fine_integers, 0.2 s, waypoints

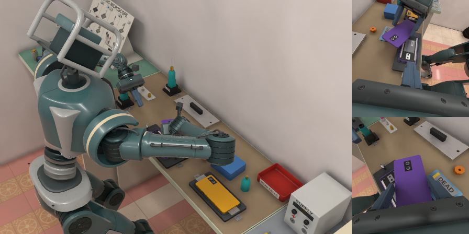R 390 -35 90, 30 63 -71, 90 -43 0, 78. L 344 147 132, -1 -79 -62, -100 1 0, 0. Base. Camera -321 -1067 1203, 44 63 -64, 82 -57 0
39007,-3486,9002,-21805,-13836,-8978,7819,34391,14742,13222,16746,-16835,8139,0,0,0,0

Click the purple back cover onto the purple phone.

36807,-1875,8938,-19679,-15962,-8107,7543,34393,14779,13236,16751,-16829,8146,20,-1,-1,0
